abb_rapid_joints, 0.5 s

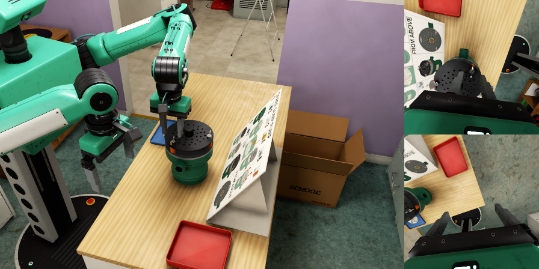R joints 120 40 -96 92 -67 102 -127, 586 -218 319, 1 0 -100, 0 -100 0, 110. L joints 114 24 -99 94 112 -90 -12, 572 61 229, 0 1 -100, -99 -17 0, 40. Torso joints 603. Base. Camera 1014 -631 873, -34 70 -63, 90 45 1
T_ROB_R: MoveAbsJ [119.9,40.2,-95.7,91.6,-67.0,102.4,-127.2], vmax, fine, tool0;
T_ROB_R: g_MoveTo 110.0;
T_ROB_L: MoveAbsJ [114.3,24.2,-98.9,94.0,111.8,-90.3,-12.5], vmax, fine, tool0;
T_ROB_L: g_MoveTo 39.7;
Set_torso [602.9];
Set_base [0.0,0.0,0.0];

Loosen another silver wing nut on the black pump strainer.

T_ROB_R: MoveAbsJ [119.8,40.2,-95.7,91.5,-67.0,102.4,-127.2], vmax, fine, tool0;
T_ROB_L: MoveAbsJ [112.8,24.5,-98.4,94.9,110.0,-89.9,-18.9], vmax, fine, tool0;
